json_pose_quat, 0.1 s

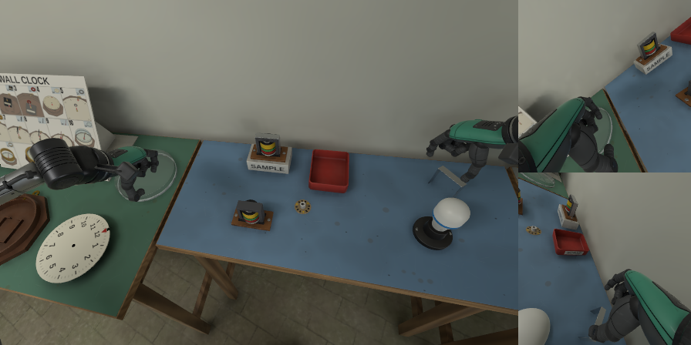R 495 -555 115, 0 1 -100, 90 43 0, 48, tips 15 4 125, 15 90 126, 6 43 73, -10 40 66, -22 39 59. L 537 122 131, -1 0 -100, -96 29 1, 31, tips 16 -15 108, 16 -79 108, 6 -44 75, -10 -40 66, -21 -39 60. Base. Camera 152 -158 617, 61 3 -79, -8 -99 -10
{"right": {"position": [0.495, -0.555, 0.115], "rotation": [0.005, -0.534, -0.845, -0.005], "gripper": 0.048, "thumb": [0.015, 0.004, 0.125], "index": [0.015, 0.090, 0.126], "middle": [0.006, 0.043, 0.073], "ring": [-0.010, 0.040, 0.066], "little": [-0.022, 0.039, 0.059]}, "left": {"position": [0.537, 0.122, 0.131], "rotation": [0.003, 0.596, -0.803, -0.003], "gripper": 0.031, "thumb": [0.016, -0.015, 0.108], "index": [0.016, -0.079, 0.108], "middle": [0.006, -0.044, 0.075], "ring": [-0.010, -0.040, 0.066], "little": [-0.021, -0.039, 0.060]}, "base": [0.000, 0.000, 0.000]}

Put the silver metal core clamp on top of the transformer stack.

{"right": {"position": [0.498, -0.580, 0.104], "rotation": [0.001, -0.552, -0.834, -0.003], "gripper": 0.053, "thumb": [0.015, 0.000, 0.124], "index": [0.015, 0.093, 0.125], "middle": [0.006, 0.043, 0.074], "ring": [-0.010, 0.041, 0.067], "little": [-0.021, 0.038, 0.059]}, "left": {"position": [0.538, 0.122, 0.131], "thumb": [0.015, -0.015, 0.108], "index": [0.015, -0.079, 0.109]}}
